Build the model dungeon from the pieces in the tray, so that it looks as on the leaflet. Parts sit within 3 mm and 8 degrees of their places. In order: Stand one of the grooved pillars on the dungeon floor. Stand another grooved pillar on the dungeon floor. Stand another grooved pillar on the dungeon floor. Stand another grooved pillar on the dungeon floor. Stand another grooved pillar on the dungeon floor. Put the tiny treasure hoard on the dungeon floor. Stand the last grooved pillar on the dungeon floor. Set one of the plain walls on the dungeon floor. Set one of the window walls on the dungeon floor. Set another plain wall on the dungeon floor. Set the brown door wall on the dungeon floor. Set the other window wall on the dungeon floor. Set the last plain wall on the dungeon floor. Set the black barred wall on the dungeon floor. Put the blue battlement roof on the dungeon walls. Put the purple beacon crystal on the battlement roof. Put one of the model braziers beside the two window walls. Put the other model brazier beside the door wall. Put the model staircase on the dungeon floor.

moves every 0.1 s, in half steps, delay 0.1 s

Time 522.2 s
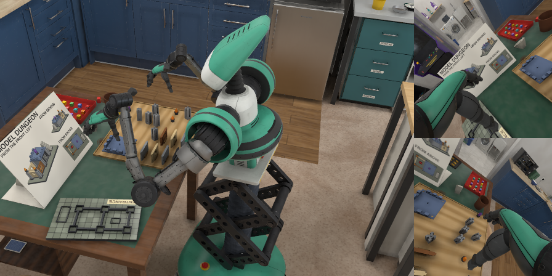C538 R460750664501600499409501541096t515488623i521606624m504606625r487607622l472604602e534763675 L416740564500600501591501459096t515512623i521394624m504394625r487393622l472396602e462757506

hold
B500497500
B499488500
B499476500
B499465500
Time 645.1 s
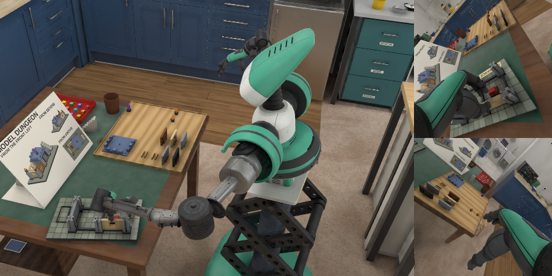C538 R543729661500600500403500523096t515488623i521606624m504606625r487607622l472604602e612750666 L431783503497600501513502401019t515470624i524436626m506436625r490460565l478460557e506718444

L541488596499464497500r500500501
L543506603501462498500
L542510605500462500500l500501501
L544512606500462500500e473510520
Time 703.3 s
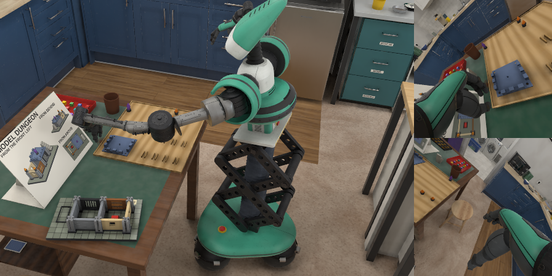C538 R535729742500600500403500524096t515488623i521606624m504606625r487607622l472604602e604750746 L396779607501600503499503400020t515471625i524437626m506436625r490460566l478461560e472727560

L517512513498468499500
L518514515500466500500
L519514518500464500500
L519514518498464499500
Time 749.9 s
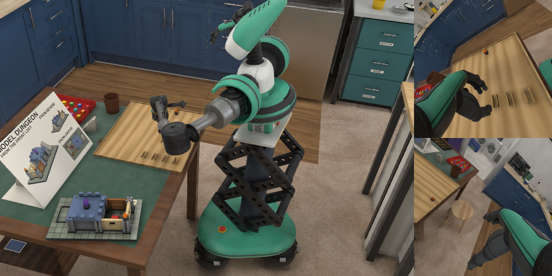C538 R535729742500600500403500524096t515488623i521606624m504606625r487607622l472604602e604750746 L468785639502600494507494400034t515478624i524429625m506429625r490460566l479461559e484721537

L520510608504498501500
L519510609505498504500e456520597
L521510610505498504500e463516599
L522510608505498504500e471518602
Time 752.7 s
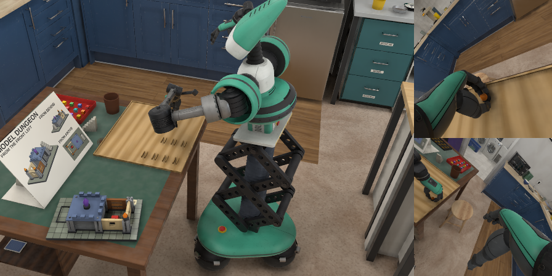C538 R535729742500600500403500524096t515488623i521606624m504606625r487607622l472604602e604750746 L479802692500600500510500401017t515470625i524438626m506439625r490460566l479461559e470736585

Lt501488498i500505499m500502499r500499498l500500498
Lt501489498m500500499r500500497
Li499506498m500503498l501500497
Lt501491497m500504498r500500497
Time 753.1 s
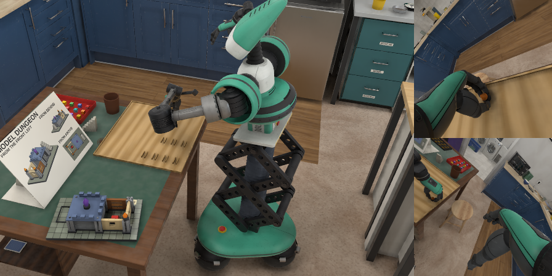C538 R535729742500600500403500524096t515488623i521606624m504606625r487607622l472604602e604750746 L479802692500600500510500401015t515468624i524438626m506440625r490460564l479461558e470736585

Lt501490497i499508498m500505498r500500497l501499498
Ll500500498
Lr500500497l500500498
Lt501489497l500500498
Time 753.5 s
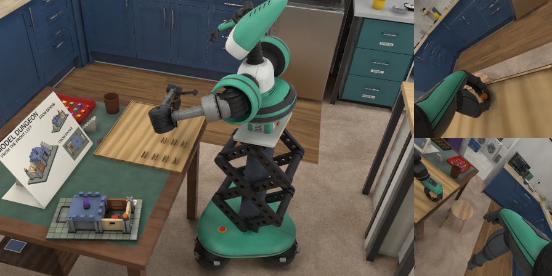C538 R535729742500600500403500524096t515488623i521606624m504606625r487607622l472604602e604750746 L479802692500600500510500401013t515467624i524439626m506441624r490460561l479460555e470736585

L499490497i498507498r500499497l500499498
L498472493t502488497l500499498
L492462469500504500500r500499498l500499498
L486464433500508500500i498508497r500499498
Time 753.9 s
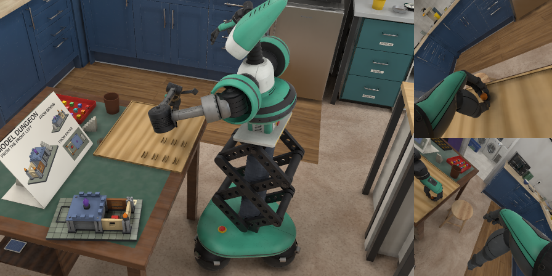C538 R535729742500600500403500524096t515488623i521606624m504606625r487607622l472604602e604750746 L478799692500600500510500401013t515467624i524439626m506441625r490459558l478459553e469735585

L480474405501510498500t502487496m500505498l500499499e502468407
L476482391501512498500i498509497r500499499e511466395
L475486388498512499500i499509497r499498499
L476488387498512499500
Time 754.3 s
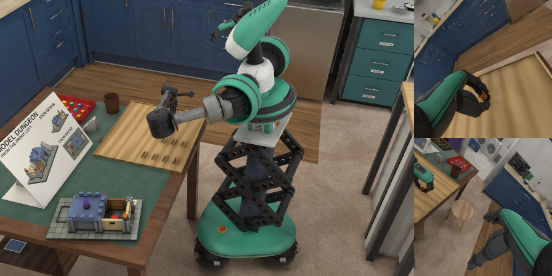C538 R535729742500600500403500524096t515488623i521606624m504606625r487607622l472604602e604751746 L474794674499600501504501400013t515467624i523439625m507441625r490458556l478458551e470729567

L476488387499512497500
L476488387499514497500
L476488387498514499500
L476488387498512499500
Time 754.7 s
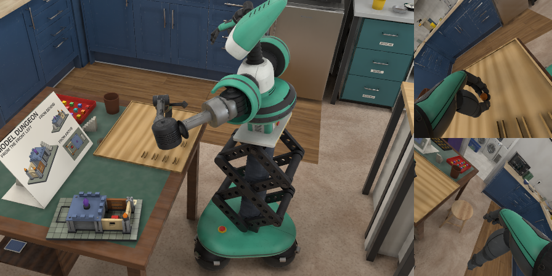C538 R535729742500600500403500524096t515488623i521606624m504606625r487607622l472604602e604750746 L469791651500600500495500400012t515467624i524439625m507441625r489457556l478458551e479724545

L476488387499512497500
L476488387501514498500
L476490387501514498500t503486495m499505498
L474488386498512499500
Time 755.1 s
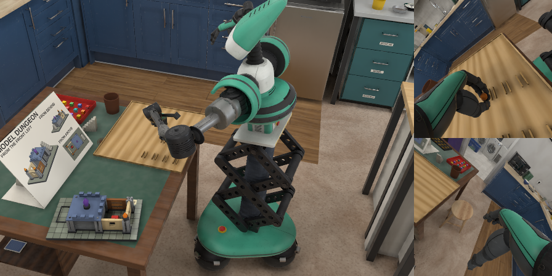C538 R535729742500600500403500524096t515488623i521606624m504606625r487607622l472604602e604751746 L464789627500600501486500401012t515467624i524439625m507441625r489457556l478458551e492720529

L474488386498512499500
L476488387498512499500
L476488387499512497500
L474488386501512498500
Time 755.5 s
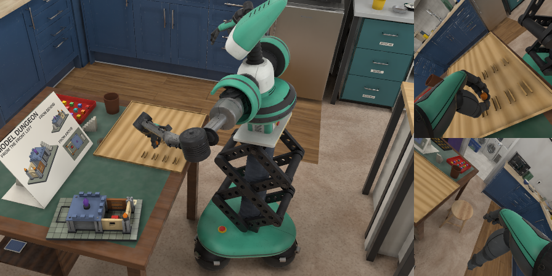C538 R535729742500600500403500524096t515488623i521606624m504606625r487607622l472604602e604751746 L459786603499600500478500402011t515467624i524439625m506442624r489457556l478458551e504715521

L474488386500514500500
L474488386498514499500e526498486
L474488386498512499500t503487496i498511497m500503499
L474488386498512499500
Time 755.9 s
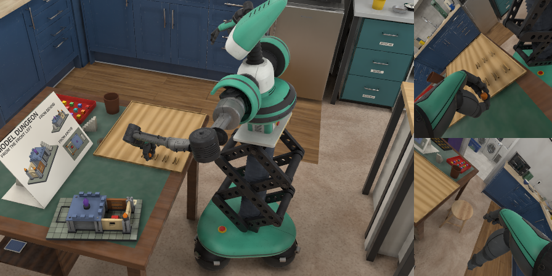C538 R535729742500600500403500524096t515488623i521606624m504606625r487607622l472604602e604750746 L454784580499600500469500405011t515467624i524438625m506442624r489457556l478458551e512712517

L476490387498512499500
L476488387498512499500
L474488386498512499500
L473488388498512499500
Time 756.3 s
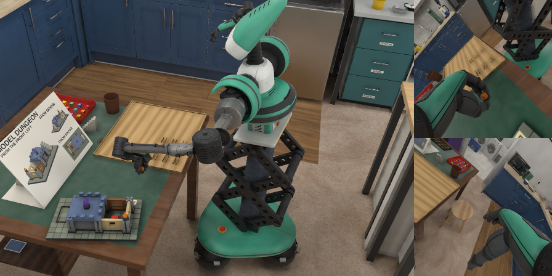C538 R535729742500600500403500524096t515488623i521606624m504606625r487607622l472604602e604750746 L449781556499600500461500408011t516467624i525439626m506442624r489457556l478458551e514712516

L476490391498512499500
L477490395498512499500
L481496414498510499500
L485506441498506499500
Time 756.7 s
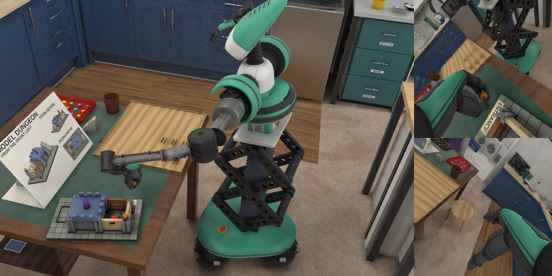C538 R535729742500600500403500524096t515488623i521606624m504606625r487607622l472604602e604751746 L444779533500600500453500411011t516467624i525439626m506442624r489457556l478458551e509713518

L493510467498504499500
hold
L499502497
Lm500502499
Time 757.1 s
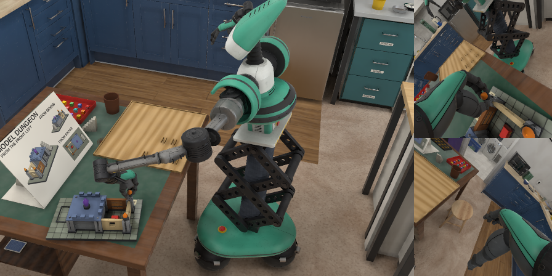C538 R535729742500600500403500524096t515488623i521606624m504606625r487607622l472604602e604751746 L442780524500600500450500413011t516467624i525439626m506442624r489457556l478458551e505715520

Li497512495
L500500500496500500500
L499502502494500500500
L497502503490500498500
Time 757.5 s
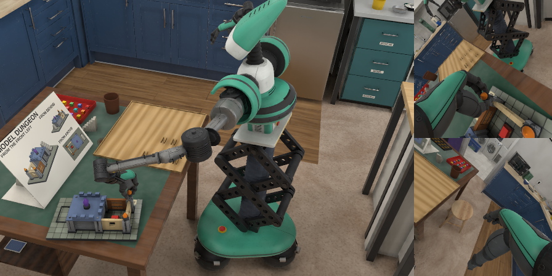C538 R535729742500600500403500524096t515488623i521606624m504606625r487607622l472604602e604750746 L442780524500600499450499413011t515467624i524439625m506442624r489457556l478458551e505714520

L496502505485500499500
L496504505482500497500
L497504503482500497500
L497504503484500498500
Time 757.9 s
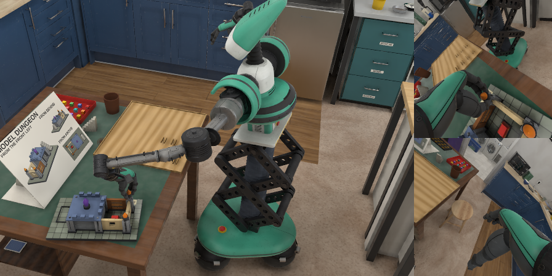C538 R535729742500600500403500524096t515488623i521606624m504606625r487607622l472604602e604750746 L441781525501599489450491414011t515467624i524439625m506442624r489457556l478458551e505714520

L497502503487500500500
L497502503492500499500
L499500502
hold
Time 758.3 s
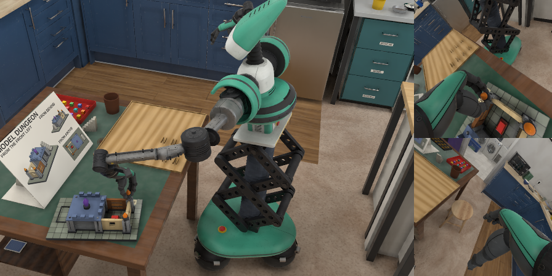C538 R535729742500600500403500524096t515488623i521606624m504606625r487607622l472604602e604750746 L440782525502598480450483415011t515467624i524439625m506442624r489457556l478458551e504715521

hold
hold
L502502501501500503500
L502504501502500505500t502488496i498512496
L503506499
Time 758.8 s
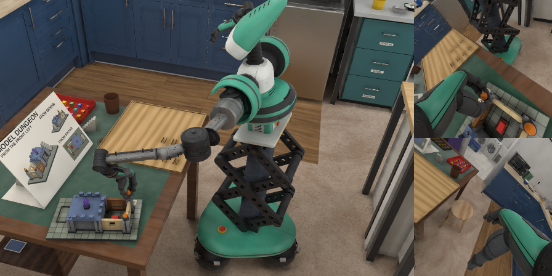C538 R535729742500600500403500524096t515488623i521606624m504606625r487607622l472604602e604750746 L440782525502598480450483415011t515467624i524439625m506442624r489457556l478458551e504714521

L501508498
L500510500
L499510502
L500510500
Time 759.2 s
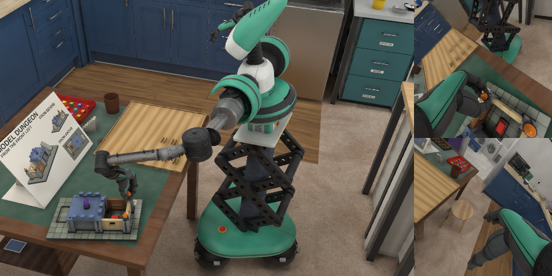C538 R535729742500600500403500524096t515488623i521606624m504606625r487607622l472604602e604750746 L441784525500598480450483415011t515467624i524439625m506443624r489457556l478458551e505714520

L500508500
hold
L499508497t503486496i497510497m501501500
hold
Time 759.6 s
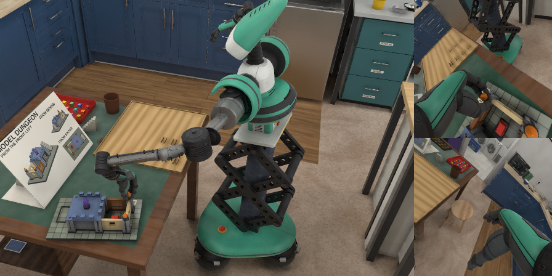C538 R536729742500600500403500524096t515488623i521606624m504606625r487607622l472604602e604750746 L441784525500598481450483415011t515468624i524440625m506443624r489457556l478458551e505714520

hold
Lt502493499i499505499
Lt500499500i501500500m499500500
Lt500501500i501499500m500499500
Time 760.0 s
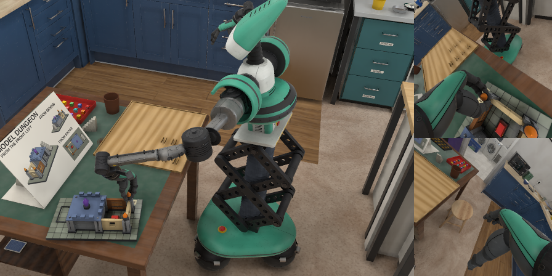C538 R536729742500600500403500524096t515488623i521606624m504606625r487607622l472604602e604751746 L441784525500598481450483415012t514468624i523440625m506443625r489457556l478458551e505715520

Lt500501499i500498500m500498500
Lt500501499i500497500m500497500
L499506497t500502499i500495500m500496500
Lt501506500i500489501m500488501r500502504l501502502
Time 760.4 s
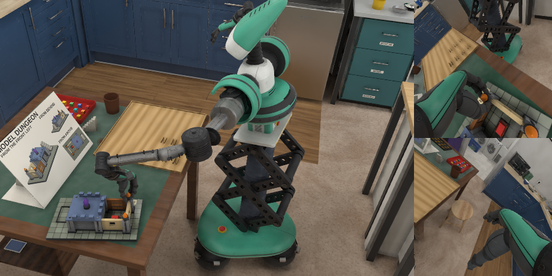C538 R536729742500600500403500524096t515488623i521606624m504606625r487607622l472604602e604751746 L441785525500598481450483415015t514471624i524440624m506442624r489457556l478458551e504715521

Li500488501m500486501r500501504l500501502
Lt501503501i500487502m500485502r500502507l501502506
Li500487503m500496501l500500504
L500496500i500488502m500502500r500500504l500501502
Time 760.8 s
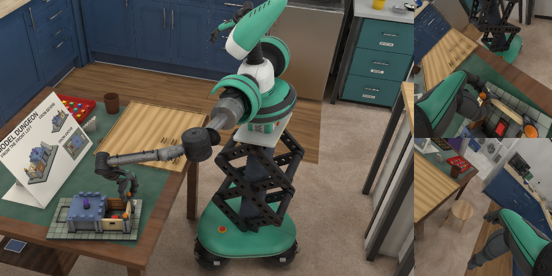C538 R536729742500600500403500524096t515488623i521606624m504606625r487607622l472604602e604750746 L441785525500598481450483415030t515476624i523435623m506428625r490459560l478460554e505715520

L501480498i501488503r500500502l500500502
L495456507499496502500i501496501r500500502
L490434522501490503500i500505500
L482442542503482503500t500503500i500505499m500498500r500500502l501500502
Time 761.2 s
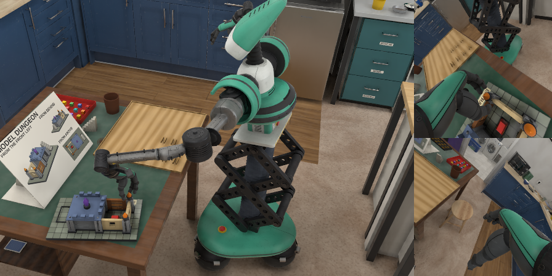C538 R535729741500600500403500524096t515488623i521606624m504606625r487607622l472604602e604750746 L440780525500598480451483414035t515476625i524422626m506430625r490459564l478460558e506714520

L473472562502472505500
L463496576502466505500
L460506579504464506500
L462508580504464506500
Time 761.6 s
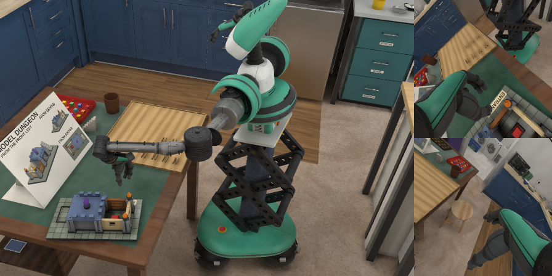C538 R535729742500600500403500524096t515488623i521606624m504606625r487607622l472604602e604750746 L435773538500598482469483407036t515479625i524427625m506428625r490459566l479460559e505713520

L464506580504464508500
L464506580504464508500i500501500
L462506580504464506500
L462506580504464506500
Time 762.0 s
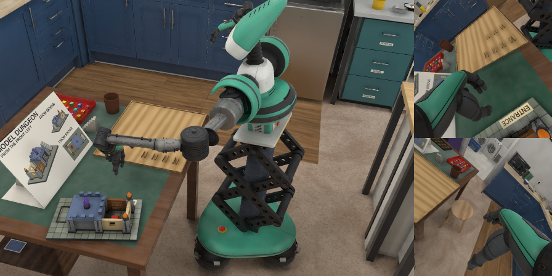C538 R535729742500600500403500524096t515488623i521606624m504606625r487607622l472604602e604750746 L427774555500599484495484401036t515479625i524427625m506428625r490459566l479460559e503714522

L462508580504464506500
L462508580504464508500
L462508580504464508500e475500514
L464506580504464506500
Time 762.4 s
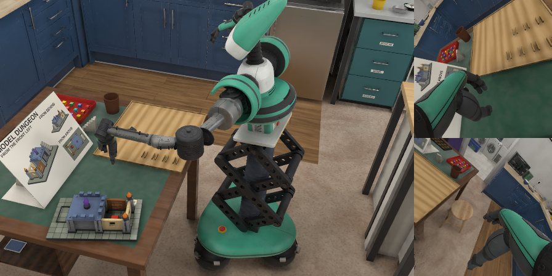C538 R535729742500600500403500524096t515488623i521606624m504606625r487607622l472604602e604750746 L419776572500599487521487403036t515479625i524428625m506428625r490459566l479460559e498716524

L462504580504462506500
L464510579502464505500
L462508580502464505500
L462508580502464505500
